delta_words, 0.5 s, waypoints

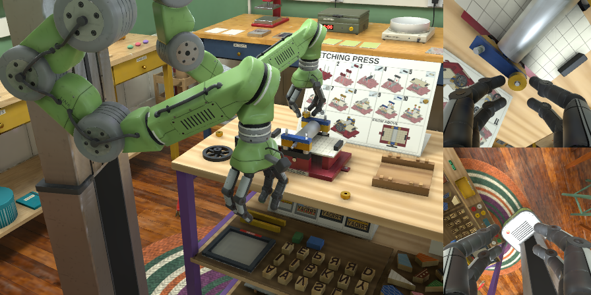R 46 519 809, 0 100 0, -81 0 -59, 48, tips 18 -32 146, 18 32 147, -18 32 146, -18 -32 147. L 245 581 1464, -2 99 12, -98 0 -18, 33, tips 18 24 146, 18 -25 146, -18 -24 147, -18 24 147. Base. Camera 715, -2 43 90, 100 4 0

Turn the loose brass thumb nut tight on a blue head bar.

R right 0 open 1t500499500i500500500m500500500r500500500 L right 8 cw 26 close 29t500477492i500530488m500530488r500470488 B500500500
